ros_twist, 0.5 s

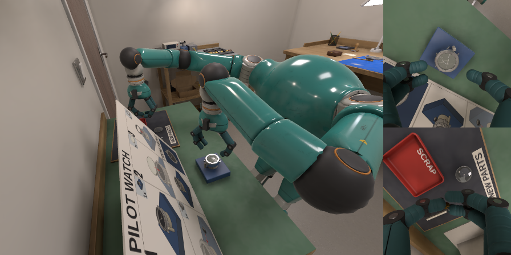R 601 -227 99, 0 1 -100, -88 47 1, 0, tips 0 -11 129, 12 5 130, -12 8 131. L 431 67 92, 0 1 -100, -52 86 0, 56, tips 0 37 135, 12 -36 136, -12 -36 136. Base. Camera 622 446 479, -26 -78 -57, -93 35 -5

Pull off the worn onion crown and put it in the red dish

right_twist: {linear: {x: 0.080, y: -0.090, z: -0.005}, angular: {x: 0.00, y: 0.00, z: -0.19}}
right_gripper: {position: 0.000}
right_thumb: {thumb_x: 0.000, thumb_y: 0.000, thumb_z: 0.000}
right_index: {index_x: 0.000, index_y: 0.000, index_z: 0.000}
right_middle: {middle_x: 0.000, middle_y: 0.000, middle_z: 0.000}
left_twist: {linear: {x: 0.000, y: 0.000, z: 0.000}, angular: {x: 0.00, y: 0.00, z: 0.00}}
left_gripper: {position: 0.056}
left_thumb: {thumb_x: 0.000, thumb_y: 0.000, thumb_z: 0.000}
left_index: {index_x: 0.000, index_y: 0.000, index_z: 0.000}
left_middle: {middle_x: 0.000, middle_y: 0.000, middle_z: 0.000}
cmd_vel: {linear: {x: 0.000, y: 0.000}, angular: {z: 0.000}}
